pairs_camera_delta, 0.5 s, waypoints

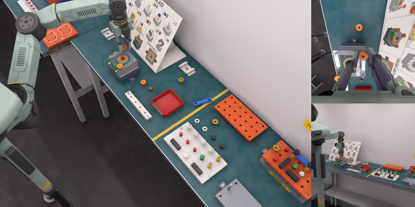R -148 -273 1420, 2 56 83, 80 -51 32, 23. Base. Camera 1144, -3 -56 -83

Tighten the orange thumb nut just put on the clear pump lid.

position x=+0 y=+0 z=+0 rotation rx=+1.5 ry=+34.3 rz=+51.1 grip=-9 | base forward=+0 left=+0 turn_left=+0.0
